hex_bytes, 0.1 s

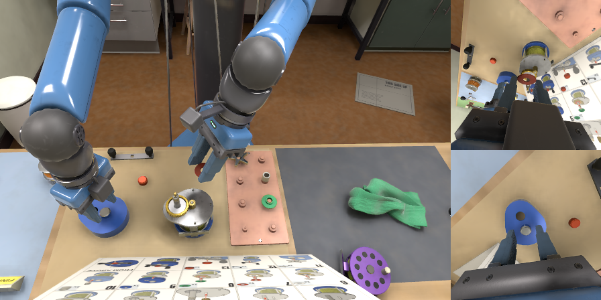R -229 541 264, 0 100 0, 39 0 92, 38. L -25 450 304, -38 90 -21, 50 0 -87, 34. Base. Camera 600, 4 79 61, 100 -4 0

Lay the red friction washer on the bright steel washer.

80080080080080080098B72582F8767EC7F67E1A9C800800800
